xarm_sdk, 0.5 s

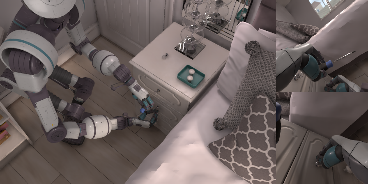R 630 76 356, 47 88 0, 85 -46 -26, 0, tips 40 57 147, 34 66 156, 9 63 154. L 584 6 529, 34 -9 -94, -84 42 -34, 25, tips 21 -33 153, 33 -77 154, 9 -80 154. Base. Camera 793 -895 2018, -15 55 -82, 97 23 -3
right.set_servo_cartesian([630.1, 76.4, 356.3, -91.0, -74.7, -27.3])
right.set_gripper_position(0)
right.move_thumb(40.1, 56.6, 147.0)
right.move_index(33.7, 66.5, 156.2)
right.move_middle(9.2, 62.6, 154.4)
left.set_servo_cartesian([584.2, 6.3, 529.2, -159.9, 3.9, -115.0])
left.set_gripper_position(177)
left.move_thumb(21.4, -33.5, 153.0)
left.move_index(32.9, -77.4, 154.3)
left.move_middle(9.0, -79.7, 153.9)
base.move(0.0, 0.0, 0.0)

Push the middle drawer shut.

right.set_servo_cartesian([628.1, 89.7, 360.4, -89.9, -74.8, -28.0])
right.set_gripper_position(2)
right.move_thumb(26.7, 73.3, 139.5)
right.move_index(27.6, 42.4, 145.2)
right.move_middle(6.3, 44.6, 144.2)
left.set_servo_cartesian([583.5, 6.5, 530.3, -159.8, 3.9, -114.9])
left.set_gripper_position(72)
left.move_thumb(24.7, -71.5, 138.1)
left.move_index(30.7, -60.4, 148.2)
left.move_middle(7.9, -62.2, 146.3)
